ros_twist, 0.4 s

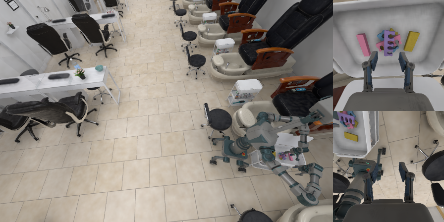R 436 -238 785, 0 0 -100, 18 -98 0, 54. L 531 4 597, 0 0 -100, -100 6 0, 55. Base. Camera -704 -718 2299, -20 50 -84, 96 26 -7

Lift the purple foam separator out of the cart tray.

right_twist: {linear: {x: 0.000, y: 0.000, z: 0.000}, angular: {x: 0.00, y: 0.00, z: 0.00}}
right_gripper: {position: 0.054}
left_twist: {linear: {x: -0.004, y: -0.007, z: -0.125}, angular: {x: -0.01, y: -0.01, z: -0.03}}
left_gripper: {position: 0.055}
cmd_vel: {linear: {x: 0.000, y: 0.000}, angular: {z: 0.000}}
